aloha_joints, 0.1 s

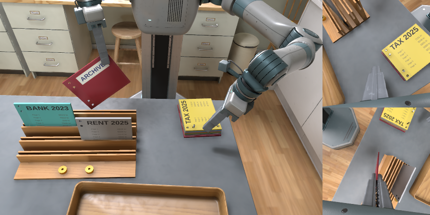R joints 120 46 -99 115 -68 84 -41, 535 -196 1055, 10 13 -99, 94 32 13, 3. L joints 81 33 -70 83 98 -90 114, 675 129 914, -7 -37 -93, -91 41 -10, 0. Torso joints 610. Base. Camera 1159 -49 1479, -71 4 -71, 1 100 5
[1.421, 0.575, -1.223, 1.452, 1.711, -1.572, 1.995, 0.00, 2.092, 0.811, -1.723, 2.003, -1.195, 1.473, -0.724, 0.02, 0.610, 0.000, 0.000, 0.000]

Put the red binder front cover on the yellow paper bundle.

[1.422, 0.575, -1.223, 1.452, 1.711, -1.573, 1.996, 0.00, 1.996, 0.891, -1.638, 2.151, -1.213, 1.233, -0.816, 0.00, 0.608, 0.000, 0.000, 0.000]
